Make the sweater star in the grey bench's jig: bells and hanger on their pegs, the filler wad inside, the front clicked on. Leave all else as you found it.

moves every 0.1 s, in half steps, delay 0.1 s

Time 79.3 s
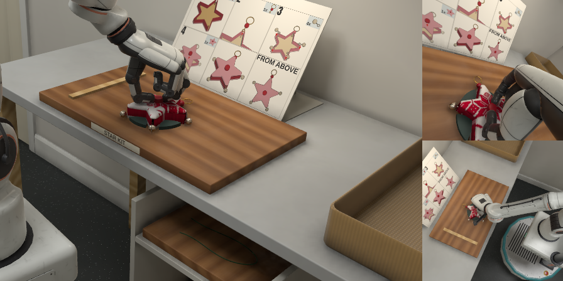C528 R484649571505600502597495522006t524546653i526583655m509564591r486560581l469559574e421533474

Rm500500499
hold
hold
R501512498
R499504497
R499498497
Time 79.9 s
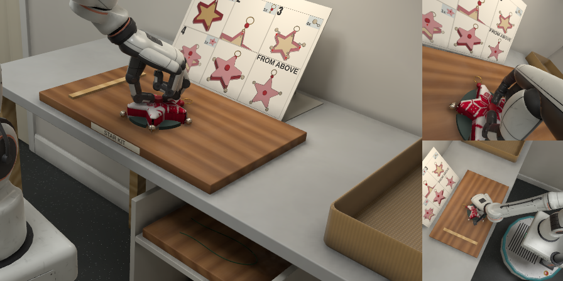C528 R483649571504600502597495522006t524546653i526583656m509564589r486561580l469559573e420533474

R501496498t501505499i501496498
R501496498t500501499i500498499
Rt500499499i500500499
Rt500498499i500501499
Rt500498499i500502499
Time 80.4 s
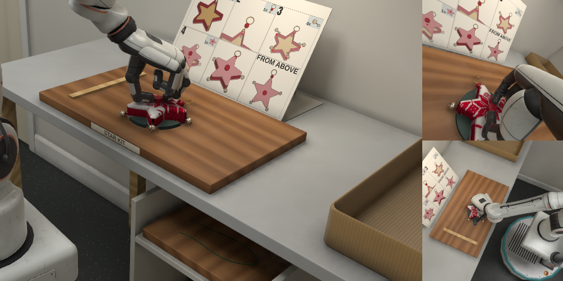C528 R484649571505600501597495522008t524544654i525584656m509564589r486561580l469559573e420533474

Rt500498500i500502500
Rt500497500i500503500
Rt500498501i499505501m500499506r500499502l500499502
Rt500500501m500498510r500497509l501497508
Rm500498511r500499507l500499506
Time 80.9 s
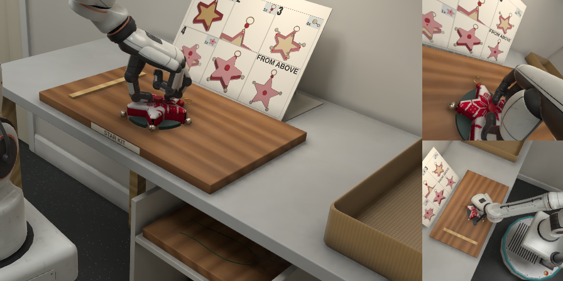C528 R484648571505600501597495522013t524542654i525590656m509562595r486559583l469557575e420533474

R501496498t500499500i500502500m499500508r500499504l501499503
R501488498t499493500i499508500m499500506r500500503l501500502
R499476497t499491500i499509500l501500502
R495458496r500500503l500500504
R493442491m500500501r500500503
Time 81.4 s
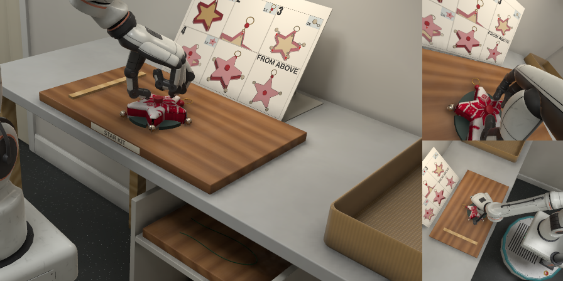C528 R483645571505600501597495522023t523535654i524598656m508561604r486558590l469557581e420533472

R483432478i500501500r500500503
R473428467l501499502
R466432462r500499502
R466440462
R471454466
